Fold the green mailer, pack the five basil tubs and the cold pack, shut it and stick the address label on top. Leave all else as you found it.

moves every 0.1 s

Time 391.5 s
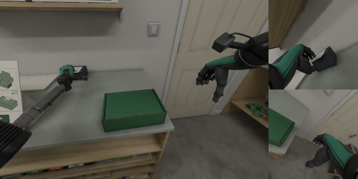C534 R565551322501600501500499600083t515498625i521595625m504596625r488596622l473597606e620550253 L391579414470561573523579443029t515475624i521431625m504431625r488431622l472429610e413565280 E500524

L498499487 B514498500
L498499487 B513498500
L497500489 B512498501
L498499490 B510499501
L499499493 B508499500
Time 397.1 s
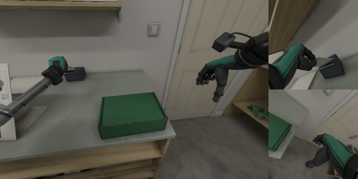C534 R565550322501600501500499600083t515498625i521595625m504596625r488596622l473597606e620550253 L393560400470562573523579443000t515459623i520448625m504447625r488452621l472449609e396563268 E500524

L531472476500503500500
L542482477500503500500
L549489477500504500500
L553493476500504499500e499504497
L554494476501504499500e502504500
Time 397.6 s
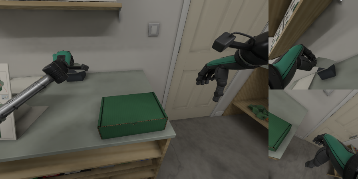C534 R565550322501600501500499600083t515498625i521595625m504596625r488596622l473597606e620550253 L415551387475562574520579441000t515459623i520448625m504447625r488452621l472449609e392564264 E500524

L555494476501505500500e506505503
L555493476500505500500e509506506
L555494476500504500500t501490497i500507497e512506509
L556494477500504500500e515507512
L555494477500505500500e517507513
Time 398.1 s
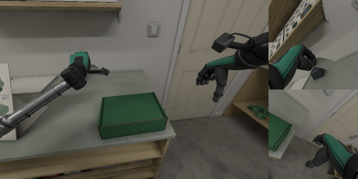C534 R565551322501600501500499600083t515498625i521595625m504596625r488596622l473597606e620550253 L443549374481561577515579440000t515459623i521448625m504447625r488452621l472449609e397567267 E500524

L555495476500505499500e520507514
L554494476500504499500e523506516
L554494476500504500500e526505517
L555494476500504500500e529505518
L555494476500505500500e532504517
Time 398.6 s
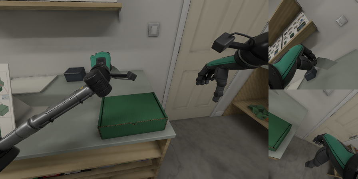C534 R565551322501600501500499600083t515498625i521595625m504596625r488596622l473597606e620550253 L472546362487561578510579439000t515459624i521448625m504447625r488452621l472449609e410570275 E500524

L555495476500505500500e534503517
L554495475500504500500e537502516
L548495478500504500500e535501514
L538495483e528499510
L523498490499502500500t501491497m500504498
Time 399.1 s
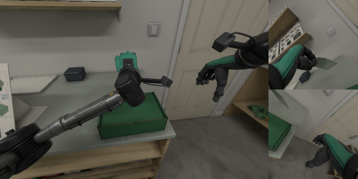C534 R565550322501600501500499600083t515498625i521595625m504596625r488596622l473597606e620550253 L498544350492561579506579439000t515459624i521448625m504447625r488452621l472449609e427571283 E500524

L510499495
hold
hold
hold
L500499500 B499498502
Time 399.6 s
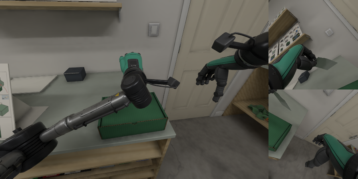C534 R565551322501600501500499600083t515498625i521595625m504596625r488596622l473597606e620550253 L501544349493562578505579438000t515459624i521448625m504447625r488452621l472449609e429571283 E500524

B496492510
B491483520
B486474530
B483467538
B481461544
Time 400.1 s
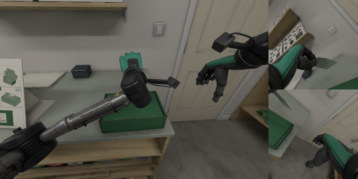C534 R565550322501600501500499600083t515498625i521595625m504596625r488596622l473597606e620550253 L501543349493562578505579438000t515459624i521448625m504447625r488452621l472449609e429571283 E500524

B480458548
B479457550
B479458549
B481461545
B483467538
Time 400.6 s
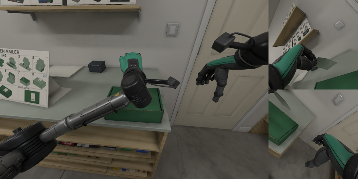C534 R565551322501600501500499600083t515498625i521595625m504596625r488596622l473597606e620550253 L501543349493562578505579438000t515459624i521448625m504447625r488452621l472449609e429571284 E500524

B487475530
B491483520
B496492509
hold
hold
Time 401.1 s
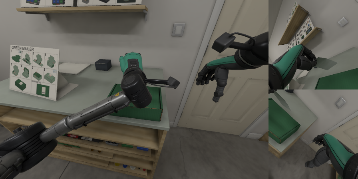C534 R565551322500600501500499600083t515498625i521595625m504596625r488596622l473597606e619550253 L501544349493562578505579438000t515459624i521448625m504447625r488452621l472449609e429571284 E500524

hold
hold
hold
hold
hold
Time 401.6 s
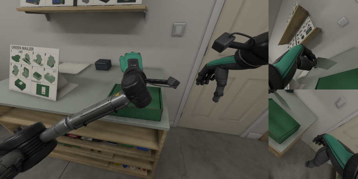C534 R565551322501600501500499600083t515498625i521595625m504596625r488596622l473597606e620550253 L501544349493562578505579438000t515459624i521448625m504447625r488452621l472449609e429571283 E500524

L501505499501500503500
L503511498501500507500
L504517498502500511500
L505521498502500513500
L505522498502500513500
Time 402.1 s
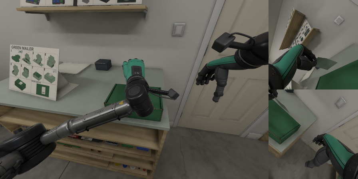C534 R565551322501600501500499600083t515498625i521595625m504596625r488596622l473597606e620550253 L502550348485558580494580440000t515459624i521448625m504447625r488452621l472449609e428572283 E500524

L504520498502500510500
L502516498501500506500
L500513498e497502498
L499512495499499498500e497503497
L498512491499499495500
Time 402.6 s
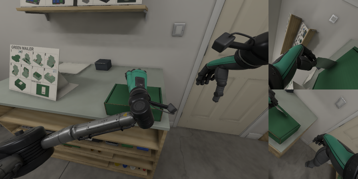C534 R565551322501600501500499600083t515498625i521595625m504596625r488596622l473597606e620550253 L502559347479556580487580441000t515459624i521448625m504447625r488452621l472449609e428574281 E500524

L498514488499498494500
L498515487500497494500t501492497m500505497
L498516488500497493500
L498517490499497493500
L498518491499497493500
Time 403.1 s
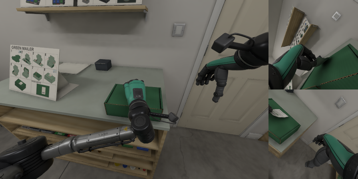C534 R565551322501600501500499600083t515498625i521595625m504596625r488596622l473597606e620550253 L501567341482559579499580440000t515459624i521448625m504448624r488452621l472449609e427580277 E500524

L499518492499497493500
L499515494500498495500e500507496
L499511496500498496500e500504498
L499506499
L500502500
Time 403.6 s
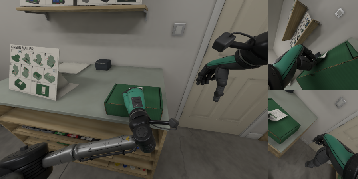C534 R565550322501600501500499600083t515498625i521595625m504596625r488596622l473597606e620550253 L501574338485561578509579440000t515459624i521448625m504448624r488452621l472449609e428583275 E500524

Lt501490497i499508497m501503499
hold
Lt500493498i500506498m500502499
L500499501499500500500t500498499i500502499m500501499
L499498501497500499500t500500499i501500500m499500500
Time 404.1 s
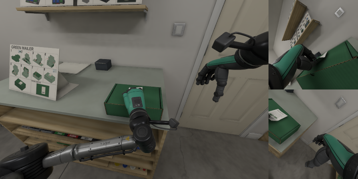C534 R565550322501600501500499600083t515498625i521595625m504596625r488596622l473597606e620550253 L501574339485561578509579439000t515460624i521448625m504448624r488452621l472449609e428583275 E500524

L499498502495500498500t500501500i500499500m500499500r500499500l500499500
L499498503494500497500t500499500m499500500
L499497503494499497500t500501500i500499500m500499500
L499497503492499498500t500502500i500498500m500498500r500497500l500497500
L499498504488499497500t500509500i500491500m500491500r500492500l500490500
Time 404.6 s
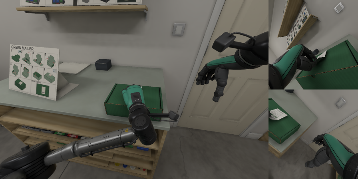C534 R565550322501600501500499600083t515498625i521595625m504596625r488596622l473597606e620550253 L501573340487569571512573432000t515461624i521447625m503447624r488451621l472448609e430583275 E500524

L499498506484500496500t500505500i500496500m500496500r500491500l499493500
L499499506481500496500t500510500i500492500m500493501r500491500l500493500
L499500506479500496500t500512500i500492500m501492501r500490500l500491500e513493507
L499500506478500496500t501512500r499491501l500491500
L499501506477500496500t501509500l500493500
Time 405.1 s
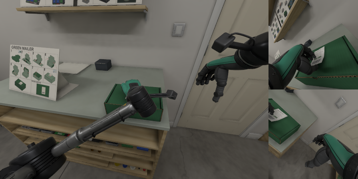C534 R565551322501600501500499600083t515498625i521595625m504596625r488596622l473597606e620550253 L500574342492590542517543411027t515476624i521434625m504435625r488436621l472433609e436581278 E500524

L499502504477500495500e514491509
L499502504478500495500t500501500r500499500e507483513
L499503504478500496500t500499500e502477515
L499502504478500496500i500498500m500497500r500497500l500497500e501475514
L499501503481500496500e500478512
